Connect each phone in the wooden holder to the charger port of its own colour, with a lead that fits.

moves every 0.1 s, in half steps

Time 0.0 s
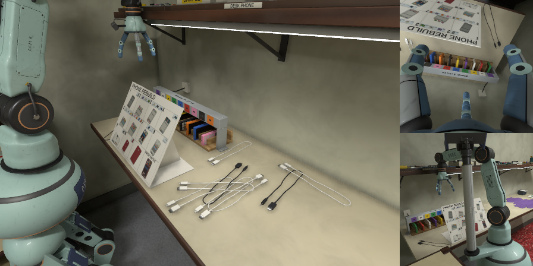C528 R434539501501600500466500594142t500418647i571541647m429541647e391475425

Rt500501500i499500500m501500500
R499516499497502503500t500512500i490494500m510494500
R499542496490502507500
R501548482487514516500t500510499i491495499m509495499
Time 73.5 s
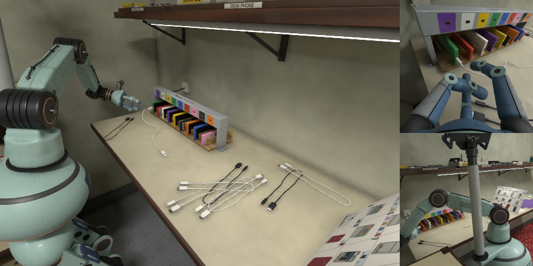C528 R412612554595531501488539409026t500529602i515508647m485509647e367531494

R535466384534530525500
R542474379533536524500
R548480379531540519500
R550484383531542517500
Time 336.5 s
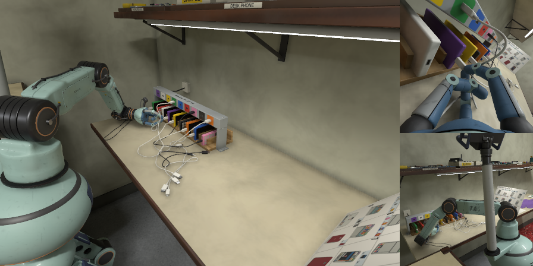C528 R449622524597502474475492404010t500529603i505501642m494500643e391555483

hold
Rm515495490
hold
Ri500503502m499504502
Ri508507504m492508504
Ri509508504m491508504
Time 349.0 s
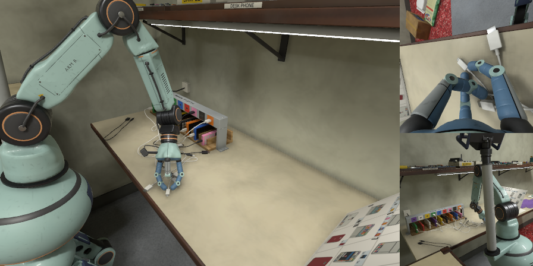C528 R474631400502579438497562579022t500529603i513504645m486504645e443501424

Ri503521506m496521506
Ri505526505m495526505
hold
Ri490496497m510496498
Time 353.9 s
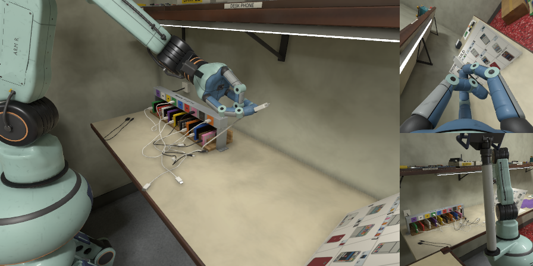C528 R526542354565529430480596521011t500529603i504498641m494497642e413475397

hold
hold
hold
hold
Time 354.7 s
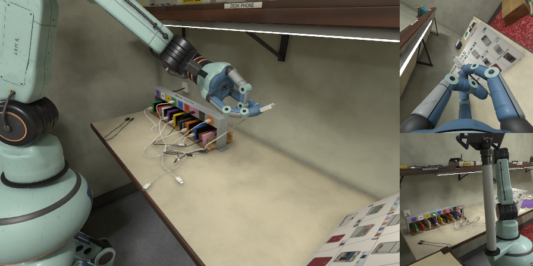C528 R529541350565529430480596521011t500529603i504498641m494497642e414476397

R533490446
R537486442
R537486442
R535486447
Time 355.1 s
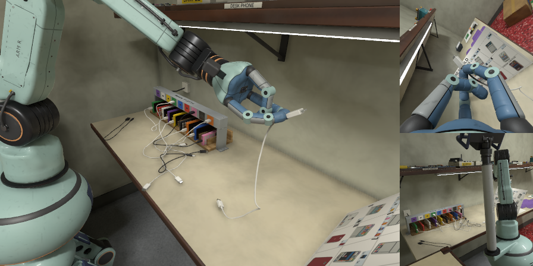C528 R536538337565529430480596521011t500529603i504498641m494497642e420478393

R531488454
R522492466
R514496477
hold
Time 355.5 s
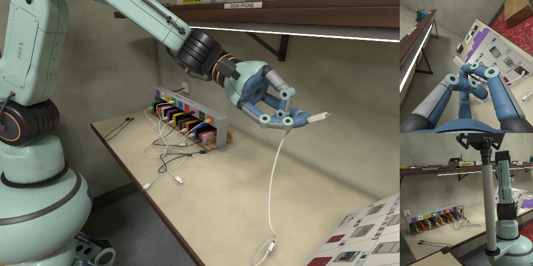C528 R541537331565529430480596521011t500529603i504498641m494497642e424479390

R501498499
R500500500
hold
hold
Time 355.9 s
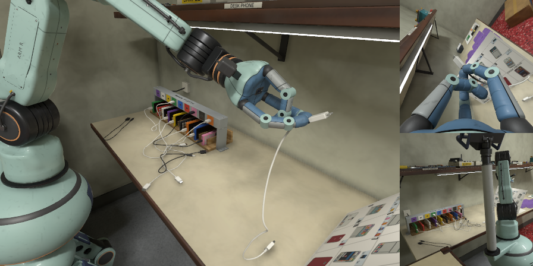C528 R541537331565529430480596521011t500529603i504498641m494497642e424479390

hold
hold
hold
hold
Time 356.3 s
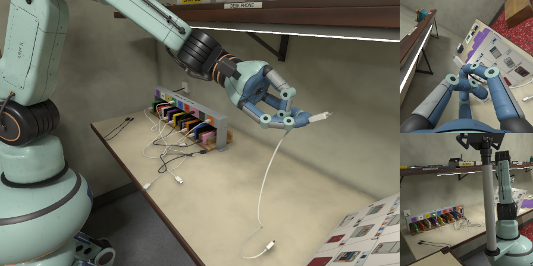C528 R541537331565529430480596521011t500529603i504498641m494497642e424479390

hold
hold
hold
hold
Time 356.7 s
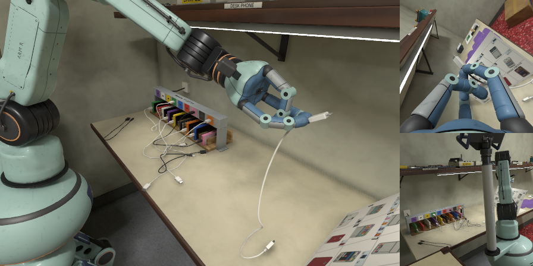C528 R541537331565529430480596521011t500529603i504498641m494497642e424479390

hold
hold
hold
hold
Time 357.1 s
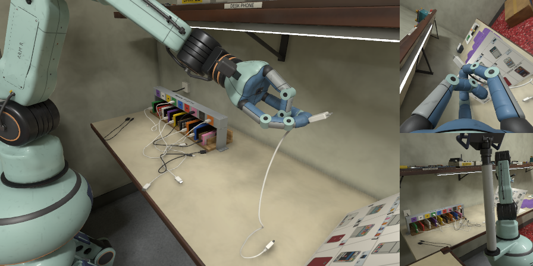C528 R541537331565529430480596521011t500529603i504498641m494497642e424479390

hold
hold
hold
hold
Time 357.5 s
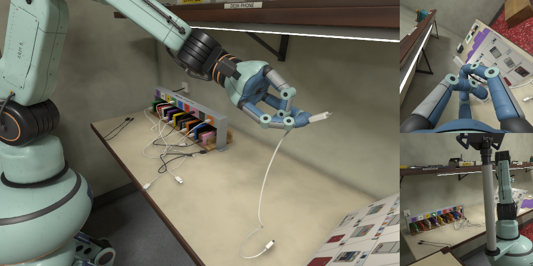C528 R541537331565529430480596521011t500529603i504498641m494497642e424479390

hold
hold
hold
hold
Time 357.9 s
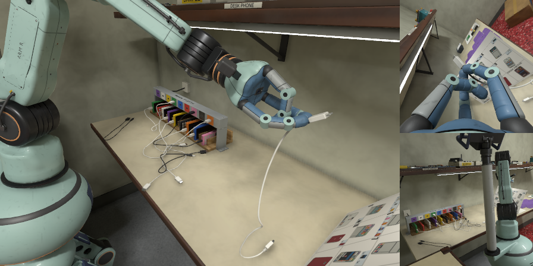C528 R541537331565529430480596521011t500529603i504498641m494497642e424479390

hold
hold
R494500503
R468502516499506501500
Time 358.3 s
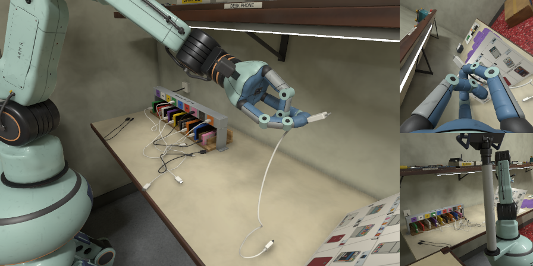C528 R540537331565529429480596521011t500529603i504498641m494497642e424479390

R438504532497514503500
R416506546493518504500
R404510552492520506500
R402512558492520509500
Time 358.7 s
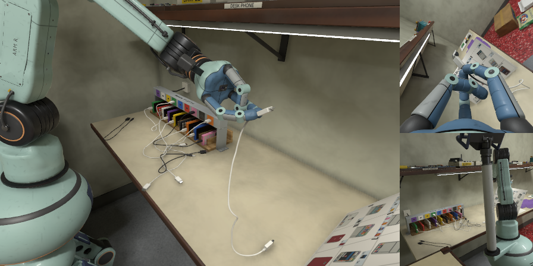C528 R521538341554527421479596519011t500529603i504498641m494497642e415476395

R400514562489518511500
R402516569487514513500
R402518575486512514500
R405520580485510519500
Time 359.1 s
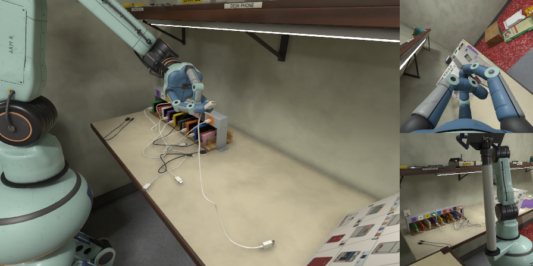C528 R500542356545523414472595511011t500529603i504498641m494497642e405473399

R408522586483506520500
R415524590480500523500
R420524593479496524500
R425526597475492526500
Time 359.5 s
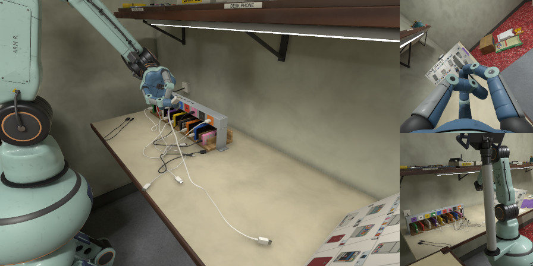C528 R482546376543517411457590497011t500529603i504498641m494497642e402473402

R426528601472488526500
R430528603469486526500
R430528603468482527500
R430526603465478527500
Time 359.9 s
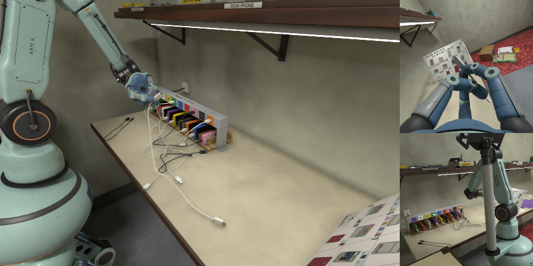C528 R469551395550507414444579474011t500529603i504498641m494497642e405475411

R430524600463476523500
R429524601463472520500
R428522600465470519500
R425520600466466517500
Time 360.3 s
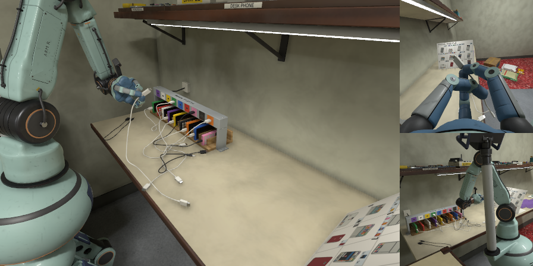C528 R452556420569494428443556440011t500529603i504498641m494497642e403480427

R425518600469464515500
R423516598475462512500
R423514598476460510500
R423510596480460509500
